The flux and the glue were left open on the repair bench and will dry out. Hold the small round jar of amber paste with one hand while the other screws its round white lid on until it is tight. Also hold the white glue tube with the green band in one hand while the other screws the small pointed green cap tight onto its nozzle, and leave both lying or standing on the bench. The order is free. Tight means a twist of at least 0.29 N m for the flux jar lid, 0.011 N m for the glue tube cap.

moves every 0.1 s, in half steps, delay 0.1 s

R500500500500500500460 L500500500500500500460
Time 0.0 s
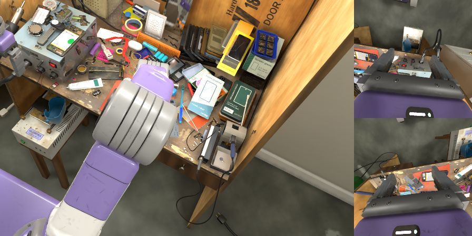C558 R509710362500600500410500543094e501604305 L410703398500600500410500543094e379601345

R499504508500494500460 L508504503500504502460
R499508520500486498460 L520510505498510502460
R499516538502472496500 L541522511494522506460
R500524558504456494460 L561534516491532507466
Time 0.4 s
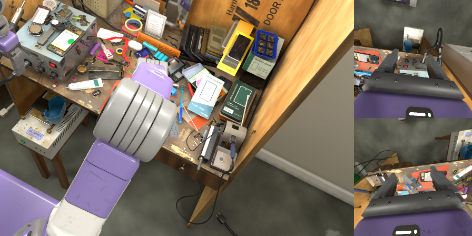C558 R509711365501600500407501536080e501605306 L413704398499600499412499548067e380602347

R499530572505446492460 L575542523491540509500
R498534578505442490465 L578546530491540509500
R496534578505442490500 L576550537493536510500
R496532580505442492500 L571554545493530508500
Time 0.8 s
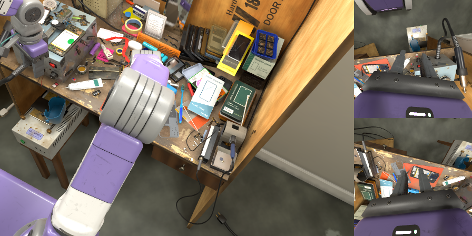C558 R509718380506600505400506498024e501612317 L428713404491599493429498570040e391610360

R496532580505440492500 L567556551493528508500
R498532580505440490500 L562558555496524506500
R496532580505440490500 L562558555496524506500
R496532580505442492500 L564558555496524506500
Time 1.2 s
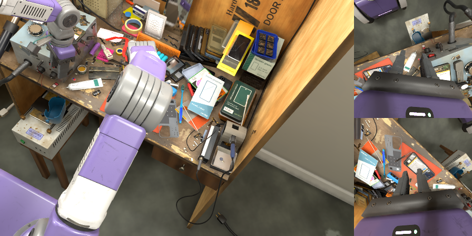C558 R508725397508599510411512456024e502624328 L442725415484598491444498583040e406625372

R496534578505442492500 L559560550496524506500
R496534580507440492500 L547562543498522504500
R495534576507440490500 L528564530498520504500
R495538572505444490500 L509566517498516504500
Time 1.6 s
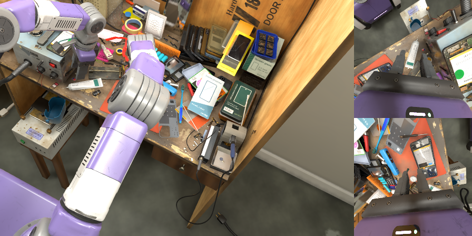C558 R507732414508598517439518423024e503638336 L454738424478597491459499591040e420646379

R498550560505450492500 L496558506498512504500
R501562544504456494500 L492542501500508502500
R502558528504466496500 L494524500500504500500
R503544516502476496500
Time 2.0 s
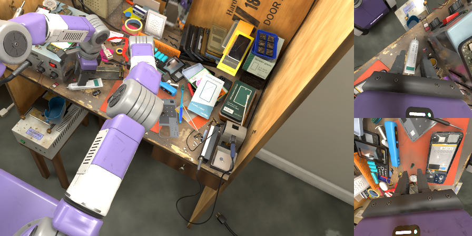C558 R507743425506597522470523407024e501655343 L453749426475597491467500594040e424657380

R501526510502486498500
hold
R500502500
hold
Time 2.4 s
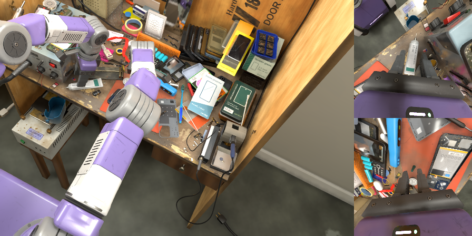C558 R507748427505597524479524405024e501662344 L453750425476597491467500594040e424658380

hold
R502506502 L498508500
R502520506 L494522498
R499532508 L490536497500502500500
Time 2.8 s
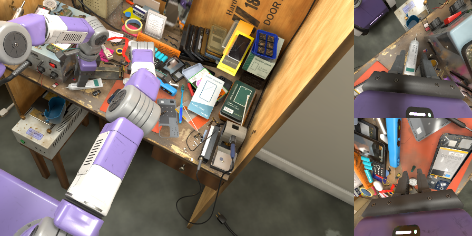C558 R507749427505597524479524405024e501662344 L453751425476597491467500594040e424658380

R499540510 L490542497
R501534510 L490536497
R502524506500500498497 L494524500500500500497
R502510504 L496512500
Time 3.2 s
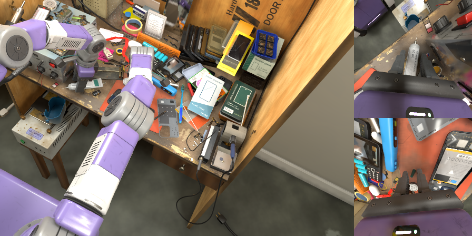C558 R507756429505597523478524405024e498671346 L451758425476597492468500595040e424662381

R500504502500500500500
R500500500 L500500500500500500497
hold
R500498500500500500497 L500500500500500500497
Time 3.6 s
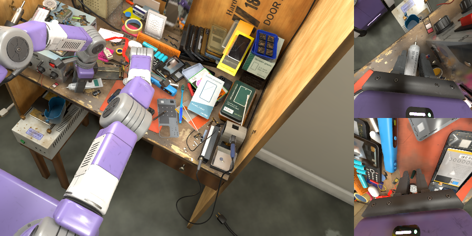C558 R507757430505597523479524405021e497674346 L450759425475597491468500595034e424663381

R500500500
R500500500500500500497 L500500500500500500497
hold
R500500500500500500497 L500500500500500500497
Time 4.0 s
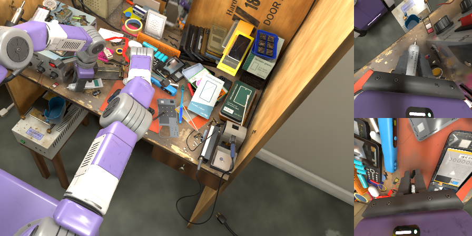C558 R507757430505597523479524405015e497674346 L450759425475597491468500595029e424663381

hold
R500500500500500500497 L500500500500500500497
hold
R500502500500500500497 L500500500500500500497
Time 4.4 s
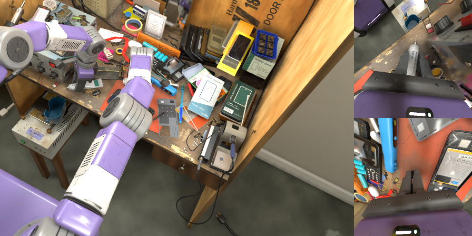C558 R507757430505597523479524405009e497673346 L450759425475597491468500595027e424663381

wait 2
R500500500 L500500500500500500497
R500496500 L502494502
R500488498 L504486502
R500478496502498500500 L510474501500496500500
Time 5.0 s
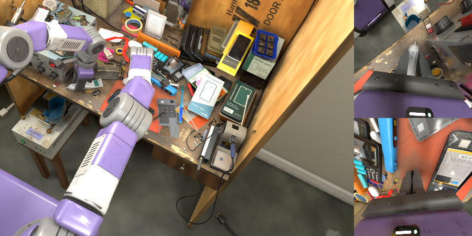C558 R507757430505597523479524405008e497673346 L450759425475597491468500595026e424663381

R498470494504496500500 L516462497498490500500
R501462490506494500500 L525456490494480502500
R503458484510490501500 L535456480490466503500
R506456476516486503500 L540460469486454503500
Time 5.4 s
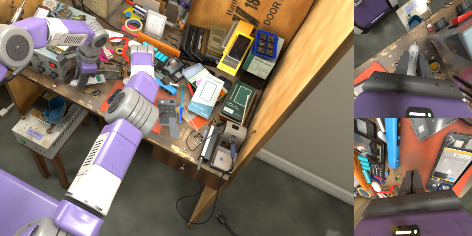C558 R507751428505596526481527405008e501664344 L454752424476596488461502592026e425661380

R506456468522480506500 L537462455484446503500
R505454462526474506500 L532466448482444505500
R505454458528470504500 L528470450482442505500
R503458458530470506500 L525480458482442505500
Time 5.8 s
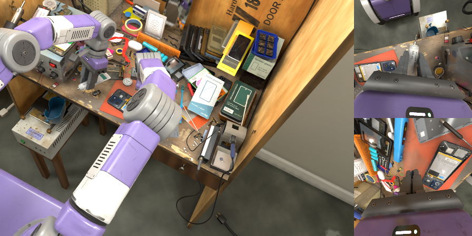C558 R509741422497591541493540409008e512647335 L461744416481593469430509570026e428663379

R501460458530468506500 L518488467484444503500
R495464456530468506500 L518496473484444503500
R489468457530468508500 L517498481482442503500
R481476457528466508500 L521498487482442505500
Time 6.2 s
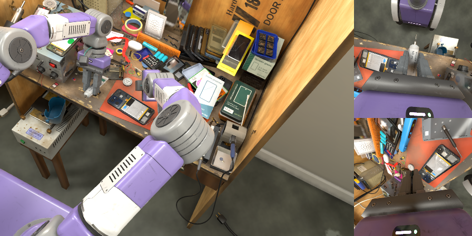C558 R509732413483580557511559420008e526640320 L466741408496588453407514534026e426663380

R477482458526466508500 L525498494482444505500
R471486458525464510500 L528498498484444503500
R469488458525464510500 L528500504484442503500
R468490464523466510500 L529498510484442503500
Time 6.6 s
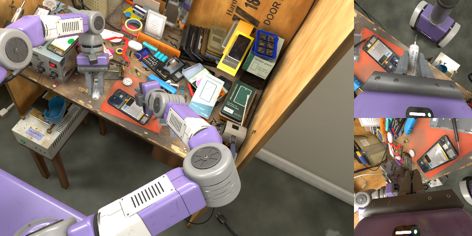C558 R504728404464567565525574438008e543652303 L471741406515581444401512491026e422666382

R468496472521470510500 L533500514482444503500
R469502484518476507500 L531500518482444503500
R470506494514480505500 L531500518484446505500
R472510502510484505500 L523496514488456503500
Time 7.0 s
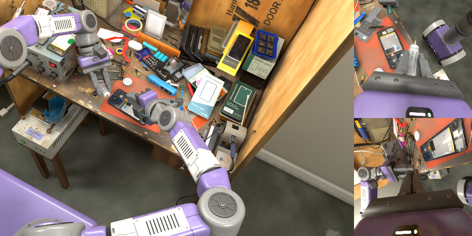C558 R498727398446554565532584457008e550674291 L478741409537575445413506450026e418667384

R475514508508490505500 L514498505492468501500
R483514511504494502500 L506500500494482502500e480492505
R487510511502496500500 L502500500
R491506507
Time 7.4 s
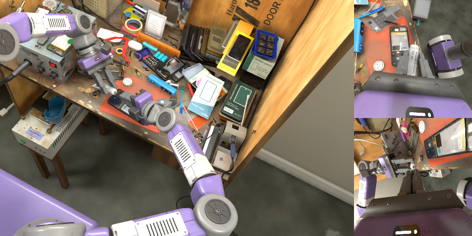C558 R493729399439548563533587465008e548684292 L481740410549572450428500430026e414665385

hold
hold
R500500500
R498502504500498500500
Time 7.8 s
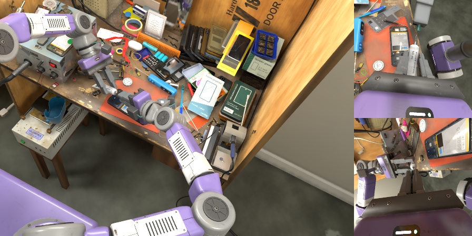C558 R492730400439548563534588465008e548685293 L481740410549571450429499430026e414665385

R498504506498496500500
R493506510
R491508511498498502500
R489510511
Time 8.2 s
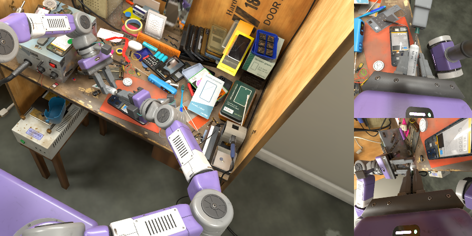C558 R491731402438549561534587465008e547686295 L481740410549571450429499430026e414665385

R489510513
R489510511
R489508507
R494506506
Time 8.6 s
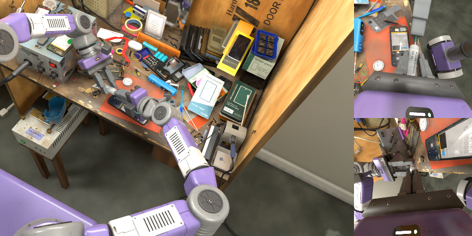C558 R488733404437549560534587465008e545687298 L481740410549571450429499430026e414665385

R496504506496504504500
R498502504472524526500
R498500502446546552500
R500498502431558563500 L502498498500500498500
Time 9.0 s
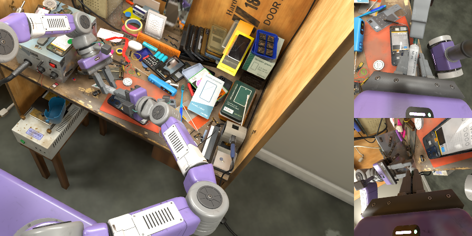C558 R487733405438549561518585450008e545686299 L481740411549572450429499430026e414665385

R500498502429560567500
R498500502429560567500
R498502502429560567500
R500500502429560567500
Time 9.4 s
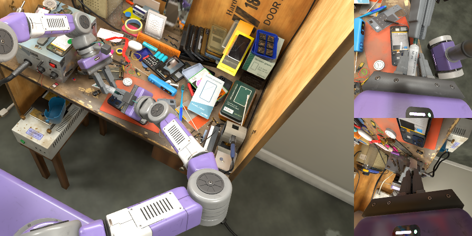C558 R488733405440551562455542422008e545675303 L481740411549572450429500430026e414665385

R500500502429560567500
R500500502429560567500
R500500502429560567500
R500502502431560565500
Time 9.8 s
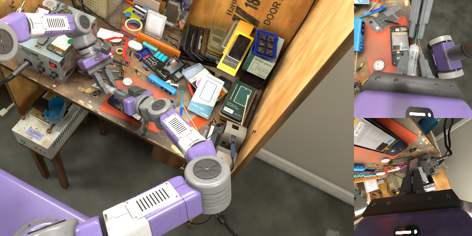C558 R488733405441554561420473447008e543666307 L481740411549572450429500430026e414665385

R500502502431560565500
R500502502429560567500
R500502502429560567500
R500502502429560567500
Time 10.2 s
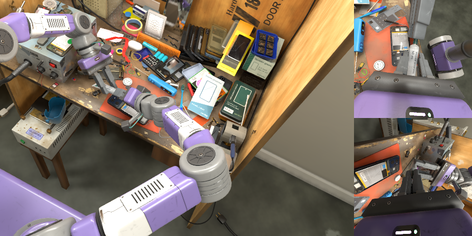C558 R488734405440556558437423508008e540660310 L481740411549572450429500430026e414665385

R498502500429560567500
R498502500429560565500
R498502500429560565500
R498502502431560567500
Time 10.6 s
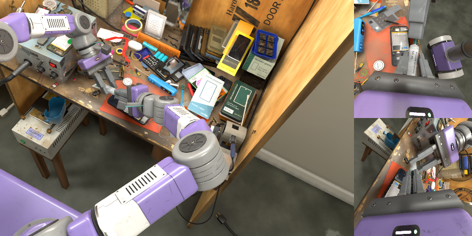C558 R488734405438555556493426566008e537654315 L481740411549572450429500430026e414665385

R498502500431560567500
R498502500429558565500
R498502500429558565500
R496502502429560567500
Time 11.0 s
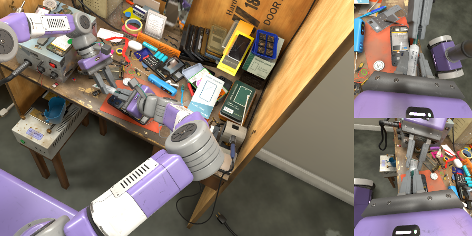C558 R488734405436553555553478582008e533651318 L481740411549572450429500430026e414665385

R498502500429560567500
R498500500429560567500
R496500500429560567500
R496500500429558567500
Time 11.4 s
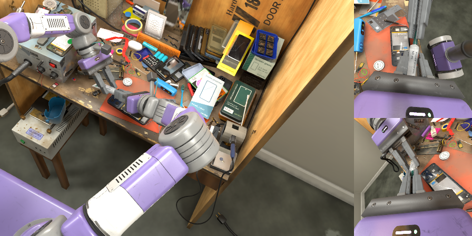C558 R488734405435550558576547545008e529648321 L481740411549572450429500430026e414665385

R498500502429558567500
R498500502429558567500
R498500502429560567500
R498500502429560567500
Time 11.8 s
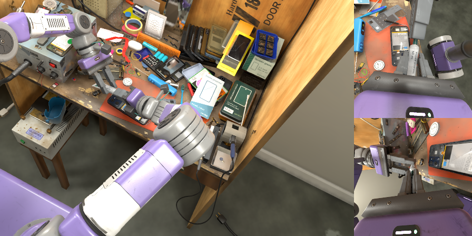C558 R488734405436549560547586480008e526646323 L481740411549572450429500430026e414665385

R498500502433554561500
R498500502457534539500 L500500498
R498500502485514515500
hold
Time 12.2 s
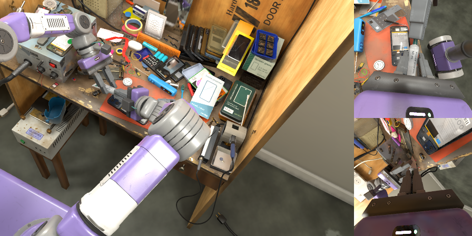C558 R487734405438550561503579439008e524644325 L481740411549572450429500430026e414665385

hold
R498500502500498500510
hold
hold
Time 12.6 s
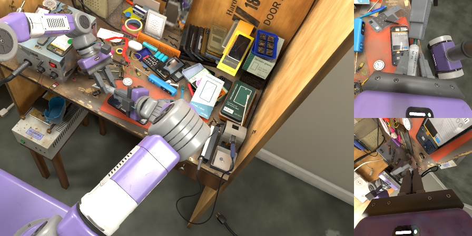C558 R487734405438550561502579438008e524644325 L481740411549572450429500430026e414665385

hold
R500500500506496494500
R502500498528478474500
R502502498549458453500
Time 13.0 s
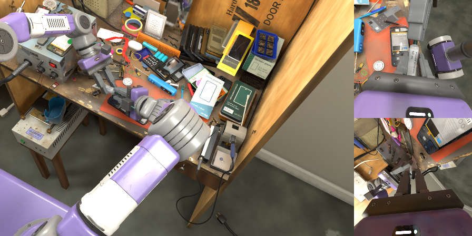C558 R487734405438549561507581442018e524644325 L481740410549571450429500430026e414665385

R500502500562448442500
R498500500565446438500
R500500498565446438500
R500500500564444440500
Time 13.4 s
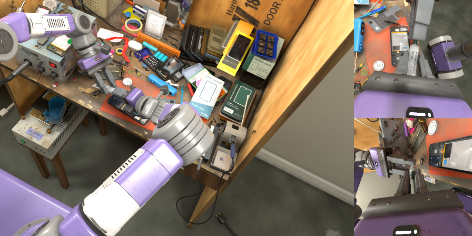C558 R487734405436549560556582492018e526646324 L481740410549571450429500430026e414665385

R502502500564446440500
R502502500565446438500
R500500500565446438500
R500500500564446440500
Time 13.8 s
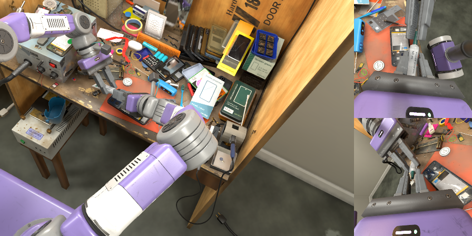C558 R487734405435551557576541550018e528648322 L481740410549571450429500430026e414665385

R500500500564446440500
R502500500564446440500
R500500500563446438500
R500500500563446438500
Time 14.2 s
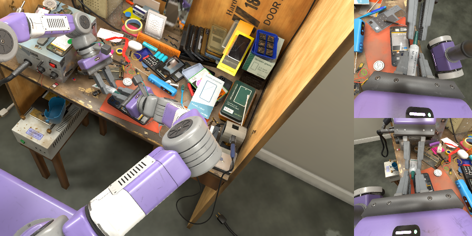C558 R488734405436553556553478582018e531650320 L481740410549571450429500430026e414665385

R500500500564446440500
R500500500564446440500
R500500500564446440500
R500498502564446440500
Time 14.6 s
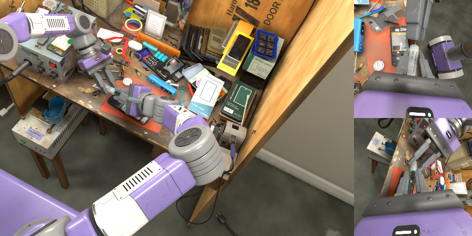C558 R487734405438555556499428570018e535653317 L481740410549571450429500430026e414665385

R500500500562446440500
R500500500558450444497
R500500500539468465496
R500498500515488487500
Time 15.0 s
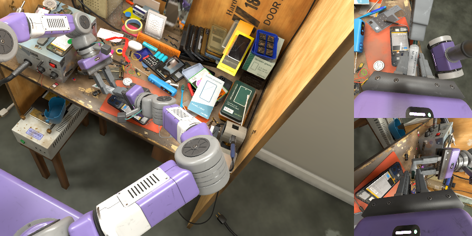C558 R488734405440556557448418525018e538656313 L481740410549571450429500430026e414665385

R500500500502498498497
hold
R500500500500500500497
hold
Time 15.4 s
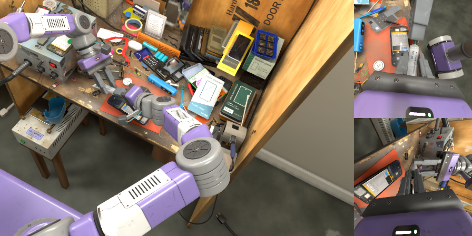C558 R488734405440555558446419521009e539657313 L481740410549571450429500430026e414665385

hold
R500500500494504504500
R500500500472524526500
R500500500448544548500
R500500500438554560500
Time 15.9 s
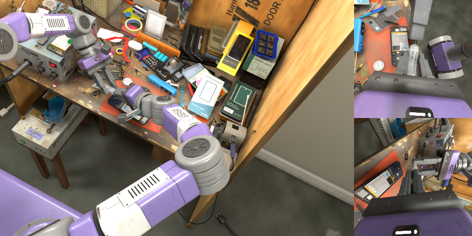C558 R488734405440556557453417532009e538656313 L481740410549571450429500430026e414665385

R500500500435556562500
R500500500435556562500
R500500500435554564500
R500500500433554563500
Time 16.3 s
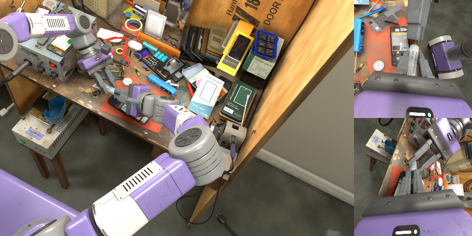C558 R488734405438555556510435575009e534652317 L481740410549571450429500430026e414665385

R498500498433556561500
R498500498433556561500
R498500498435556562500
R500500500435556562500
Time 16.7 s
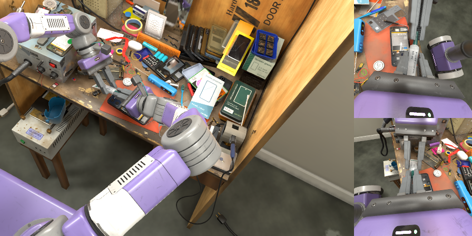C558 R487734405435552556561492579009e530649321 L481740410549571450429500430026e414665385

R500500500433554561500
R500500500433554561500
R500498500433556561500
R500498500435556562500
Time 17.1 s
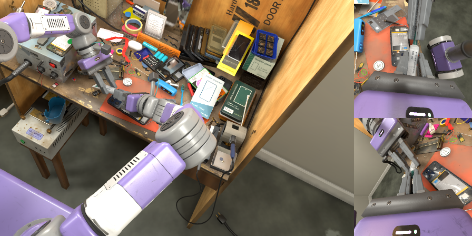C558 R487734405435550557575554538009e527647323 L481740411549571450429500430026e414665385

R500500500435554562500
R500500500442548554496
R500500500451542547497
R500500500455538541500
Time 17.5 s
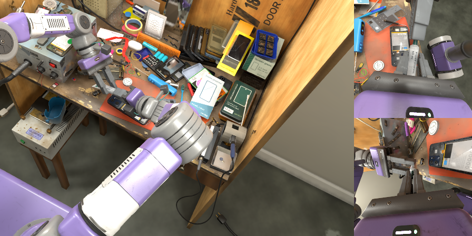C558 R487734405436549560547586480009e525645324 L481740410549571450429500430026e414665385

R500500500459534539500
R500498502466530534500
R500500500470524528500
R500500500483514517500
